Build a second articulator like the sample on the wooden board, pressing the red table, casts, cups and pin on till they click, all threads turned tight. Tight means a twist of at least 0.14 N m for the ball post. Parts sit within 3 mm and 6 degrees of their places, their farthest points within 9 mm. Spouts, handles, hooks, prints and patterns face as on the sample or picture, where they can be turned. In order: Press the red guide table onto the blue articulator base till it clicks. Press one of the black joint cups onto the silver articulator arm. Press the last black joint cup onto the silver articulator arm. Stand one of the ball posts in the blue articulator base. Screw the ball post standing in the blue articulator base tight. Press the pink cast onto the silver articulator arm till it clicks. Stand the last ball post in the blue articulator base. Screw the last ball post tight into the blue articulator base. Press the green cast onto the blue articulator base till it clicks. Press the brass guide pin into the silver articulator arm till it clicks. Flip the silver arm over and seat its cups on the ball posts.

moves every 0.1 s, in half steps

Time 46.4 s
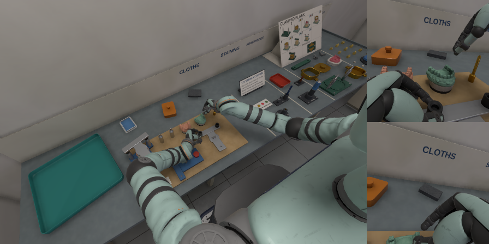C553 R516681397453588501501500600005t513527604i513552605m506537562e606651345 L509700373569560540551500414005t516472604i514447604m505462553e464623292

L500520498t505456468
L502524498
L502524500
hold
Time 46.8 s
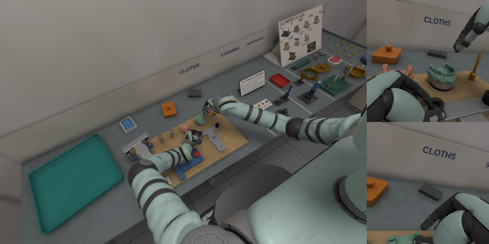C553 R516681397453588501501500600005t513527604i513552605m506537562e606651345 L509701372569560541550501414005t520471603i514445604m505462553e464625291

hold
hold
L502510502
L502502502t500465480i506537479
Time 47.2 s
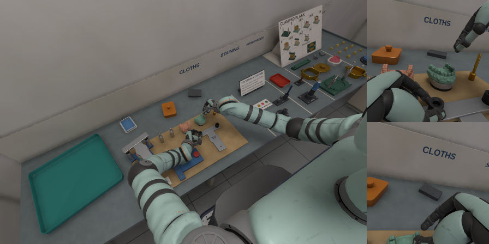C553 R516681396453588501501500600005t513527604i513552605m506537562e606651345 L509701372569560541550501414005t520471603i514445604m505462553e464624291

L502498502t499487496i501515496
L500496502t501501500i501500500
L502494500t502500499i501498500
Lt502500499i501497500
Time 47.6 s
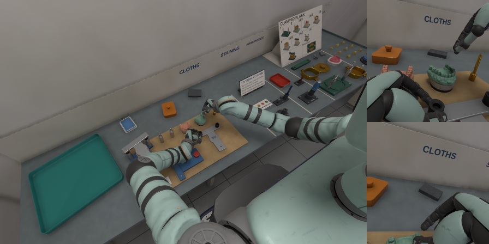C553 R516682397453588500501500600005t513527604i513552605m506537562e606652345 L509700373569560540550499414009t519475604i514444605m505462553e463623292

L502494500t501500499i500497500
L500492498t501502499i500497500
L495484495i500497500
L489474491i500499500
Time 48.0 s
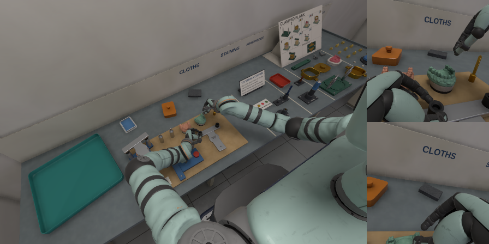C553 R516681397453588500501500600005t513527604i513552605m506537562e606652345 L509699373569560540551499414012t520476603i514440605m505462553e462621292

L482460486t498505501i499501500m500501503
L478446487t495505501m500500505
L485452490t494504501m500500506
L495466495t495502501m500500505
